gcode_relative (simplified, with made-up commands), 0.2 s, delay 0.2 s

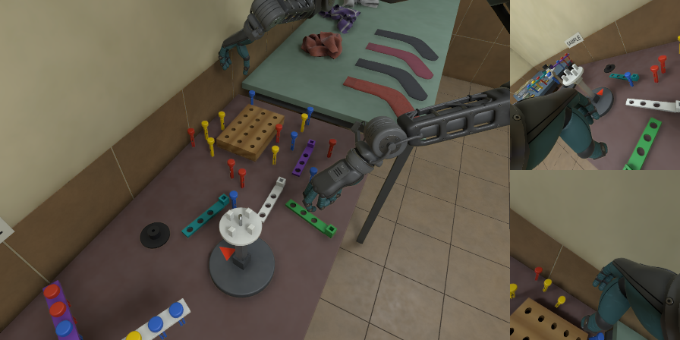R 282 -210 249, 0 0 -100, 57 -82 0, 60, tips 15 9 124, 21 84 125, 4 84 125, -12 85 122. L 294 323 163, 0 0 -100, -100 10 0, 43, tips 15 -15 124, 23 -75 125, 6 -73 125, -10 -40 66. Base. Camera 668 667 797, -32 -59 -74, -89 46 2

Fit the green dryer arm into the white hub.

T1 G91 G1 X0.0 Y0.0 Z0.0 A0.0 B0.0 C0.0 S59.7
T2 G91 G1 X-15.0 Y6.3 Z-33.0 A-0.3 B0.0 C8.5 S31.2
T2 M100 (thumb) 0.1 -6.5 -1.2
T2 M100 (index) 0.0 3.9 -1.1
T2 M100 (middle) 0.0 3.5 -1.2
T2 M100 (ring) 0.5 0.1 -2.8
